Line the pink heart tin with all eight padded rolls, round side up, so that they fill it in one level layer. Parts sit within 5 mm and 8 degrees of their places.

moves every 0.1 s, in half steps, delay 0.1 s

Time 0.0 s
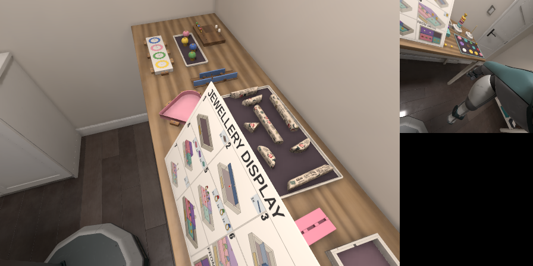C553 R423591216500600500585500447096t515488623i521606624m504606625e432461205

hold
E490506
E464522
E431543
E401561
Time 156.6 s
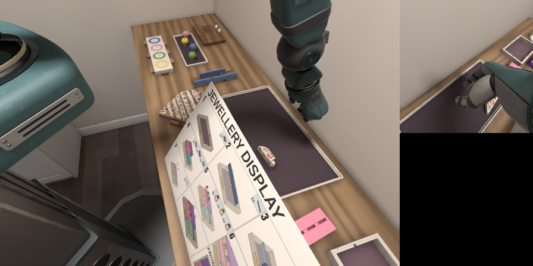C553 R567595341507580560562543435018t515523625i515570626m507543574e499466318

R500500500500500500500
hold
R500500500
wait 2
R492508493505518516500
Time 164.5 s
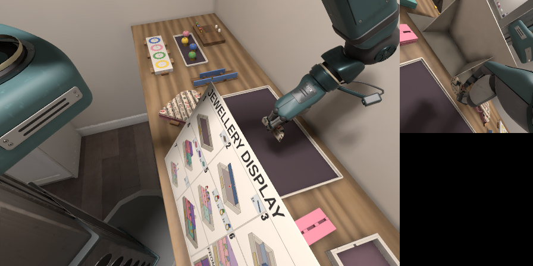C553 R546595328490598519412500453010t515529624i515564626m507544563e505490320

R499500504 B490500554
B489499562
B488499569
B487499574
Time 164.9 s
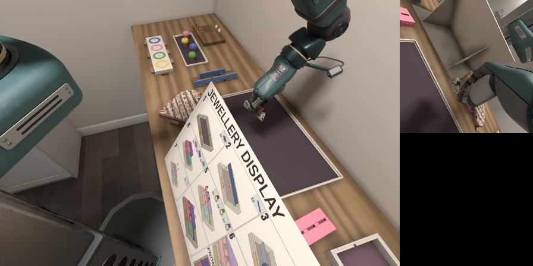C553 R534595348486598517422500438010t515529624i515564626m507544563e496490332

B487499577
R500500500 B487499580
B487499581
B488499579
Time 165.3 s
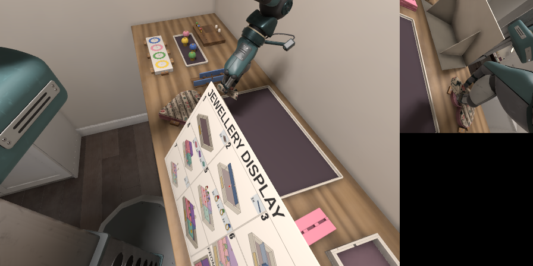C553 R515596368483598513438500421010t515529624i515564626m507544563e481490344

B488499576
B489499571
B490499566
B491499558
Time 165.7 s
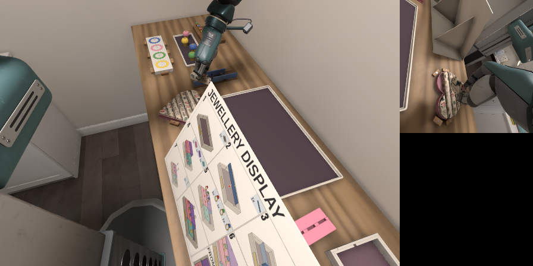C553 R495595382481598509456500410010t515529624i515564626m507544563e467490352

R502500499 B493499549
B494499539
B496499529
R502500499 B498499518
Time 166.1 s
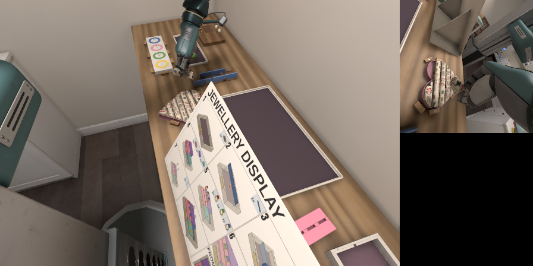C553 R482595388480598507467500406010t515529624i515564626m507544563e458490354

R504500498500502500500 B502499506
B509499498
B520499492
B532499489
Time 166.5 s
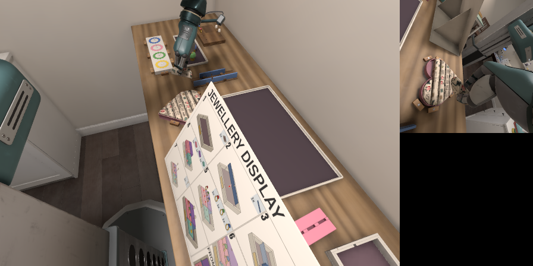C553 R484595389480598508464500407010t515529624i515564626m507544563e459490357

B543499487
B552499482
R499500503500500500500 B560499476
R501500502 B565499472
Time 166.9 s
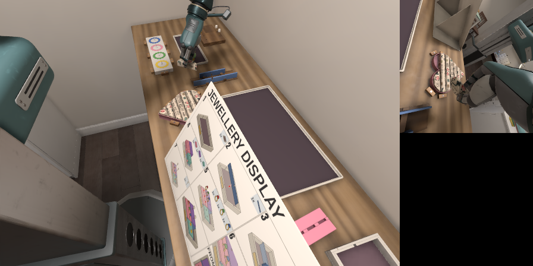C553 R489595404481598509458500409010t515529624i515564626m507544563e461490373

B567499469
B568499468
B566499467
B563500468
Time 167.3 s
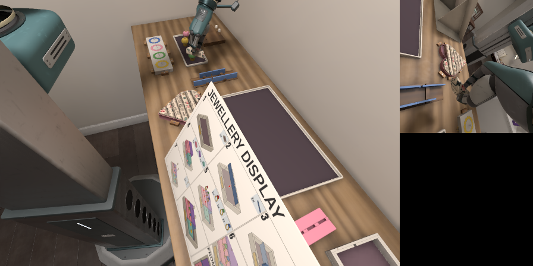C553 R496595421482598511450500414010t515529624i515564626m507544563e465490390

B557500471
B549500474
B539500477
B528501483
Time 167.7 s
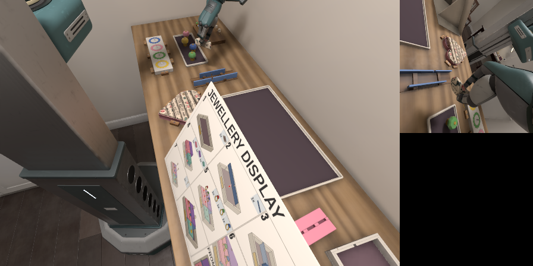C553 R504596438483598512442500419010t515529624i515564626m507544563e471490412

B516501490
hold
hold
hold
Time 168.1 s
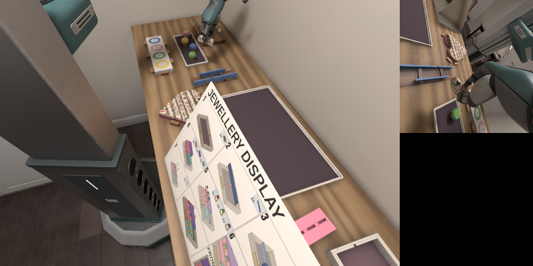C553 R505595440483598512441500419010t515529624i515564626m507544563e472490415

hold
hold
R499500501
hold
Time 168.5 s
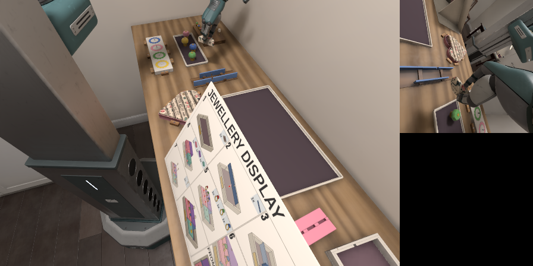C553 R506595440483598512441500420010t515529624i515564626m507544563e473490415

hold
hold
R497508467500506500500t500510498m500501500 B500500500
R494516432500512500500
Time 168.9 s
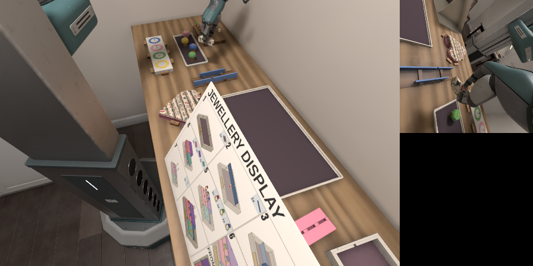C553 R505596438483598513439500420010t515529624i515564626m507545562e473489414

R492524401499520501500
R490528386499524501500
R487530381499526501500
R487528381499528501500
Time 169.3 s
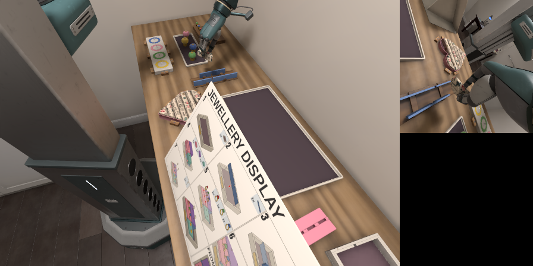C553 R504601418485598514429499429010t515529625i515564626m507545562e477484406

R487530381497530500500
R486530382497532500500
R487532383499532501500
R487532386499532501500
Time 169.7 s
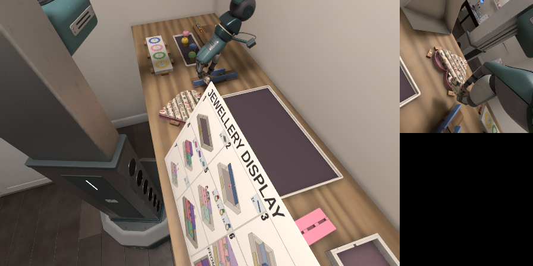C553 R502608389488598517414498449010t515529625i515564626m507545562e485482385

R488532396499532501500
R489530412497528500500
R492526436497522500500
R494518459499514501500
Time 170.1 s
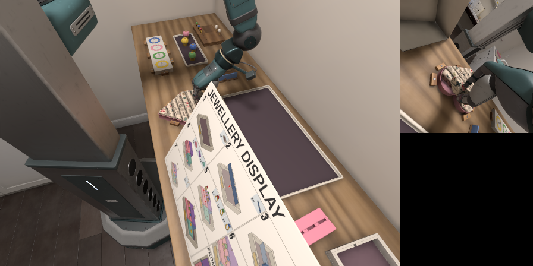C553 R500615370491598518405497468010t515529625i515564626m507545562e489485370

R498510483
R499504496499502499500
hold
hold
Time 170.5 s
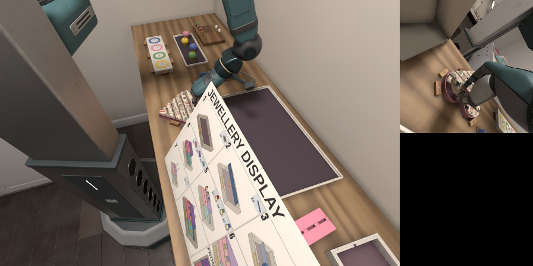C553 R499616367492598518404497471010t515529625i515564626m507545562e489486367

hold
hold
R500508503497502500500
R500516503
R501518501
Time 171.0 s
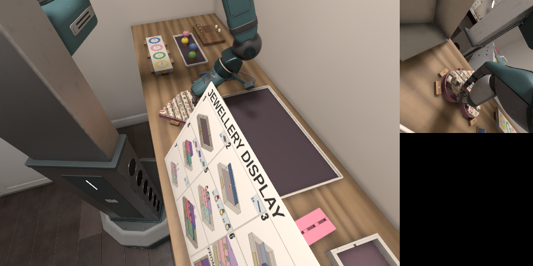C553 R499616367492598518404497471010t515529625i515564626m507545562e489486368

R500514500
R499510499
R499510499
R500508500
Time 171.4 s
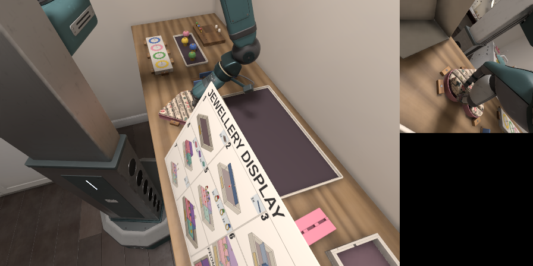C553 R499620367492598517404497472010t515529625i515564626m507545562e490489368

R501504501
hold
hold
hold
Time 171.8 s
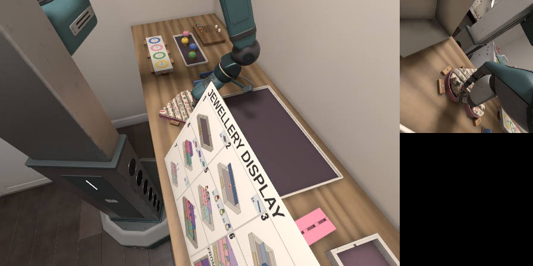C553 R499620368492598517404497472010t514529625i515564626m507545562e490490368

Rt501505499i501495499
Rt500501500i500500501
Rt500498500i500502500
Rt500496500i500504500
Rt500496500i500505500
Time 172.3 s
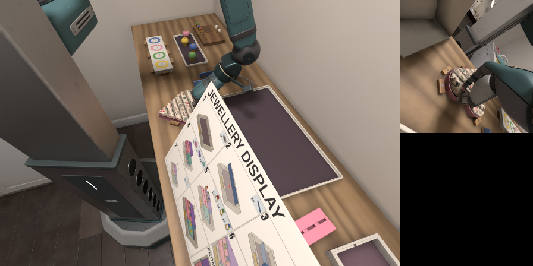C553 R500620368492598517404497472013t514527625i515565626m507545562e490490368

Ri500504500
Ri500504500
Ri500504500
hold
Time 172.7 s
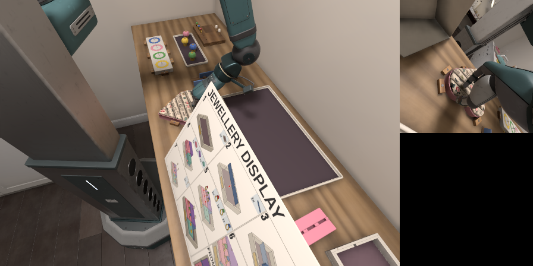C553 R500621368492598517404497472017t514524625i515567625m507545563e490490368

hold
R500496500i499503501
R500488500
R500472500i500499500m500499503
R500458500t501501499m500499506
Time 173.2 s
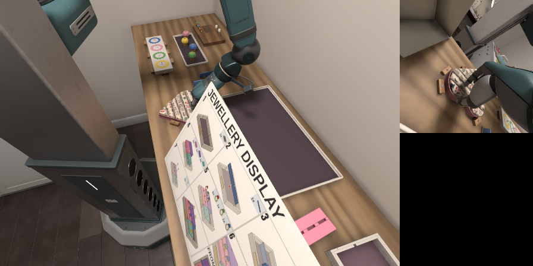C553 R500619368492598517404497472019t514524625i514572626m507545563e489488368

R493446498i501497499
R480438499m499500506
R469430499i500499500m499500502
R462422500m500500502
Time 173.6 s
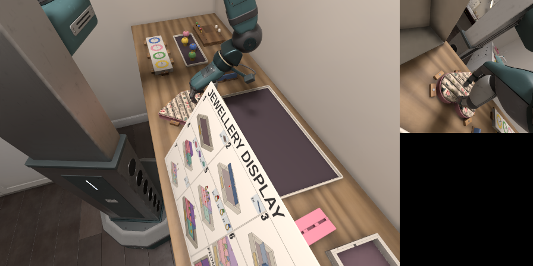C553 R497607367492598517404497472016t515525624i515569625m506544569e485475368

R460422499m500500502
R465428497
R472442499m500500502
R480458499m500500502
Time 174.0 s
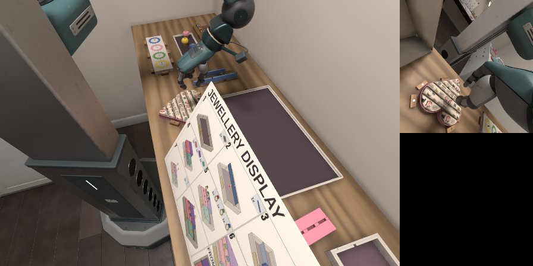C553 R489592367493598517404498472016t515525624i515569626m506544571e478460368

R487474501m500500502
hold
Rm500500502
Rm500500501
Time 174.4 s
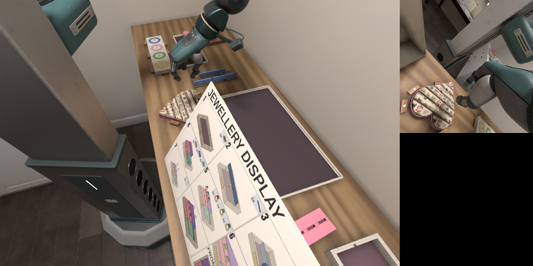C553 R487587367492598517404497471016t515525624i515569626m506544573e476458368

R500500500
hold
hold
hold
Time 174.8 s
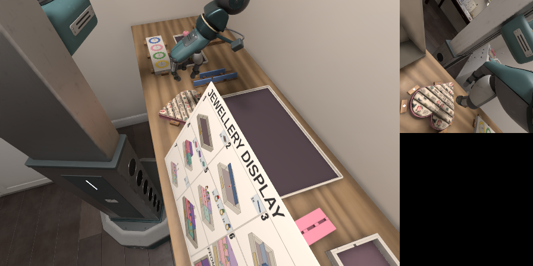C553 R487587367492598517404497471016t515525624i515569626m506544574e476458368

hold
hold
hold
hold
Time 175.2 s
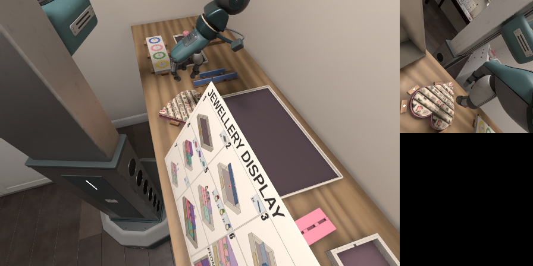C553 R487587367492598517404497471016t515525624i515569626m506544574e476458368

done
